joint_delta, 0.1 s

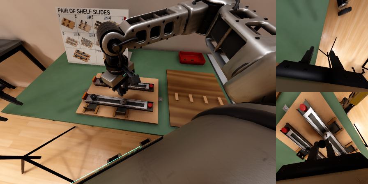R joints 96 31 -96 119 -87 85 -122, 344 -71 75, 0 -1 -100, -49 87 0, 24. L joints 103 66 -106 102 94 -85 92, 433 339 77, 0 0 -100, -84 54 0, 52. Torso joints 384. Base. Head -25 54. Camera 106 -30 392, 53 -24 -81, -42 -91 0

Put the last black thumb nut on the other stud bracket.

R499459501494498493310492 L499500500500499501500500 T501 B500500500 E500500
